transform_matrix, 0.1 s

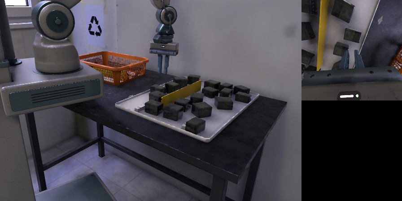R 468 -70 104, 0 2 -100, -60 80 2, 14. Base. Camera -158 -853 379, 54 75 -38, 82 -58 3
matrix: -0.801 -0.598 -0.004 0.468 -0.598 0.801 0.017 -0.070 -0.007 0.016 -1.000 0.104; gripper: 0.014
base: 0.000 0.000 0.000

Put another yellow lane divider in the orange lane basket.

matrix: -0.919 -0.395 -0.004 0.486 -0.395 0.919 0.009 -0.136 0.000 0.010 -1.000 0.098
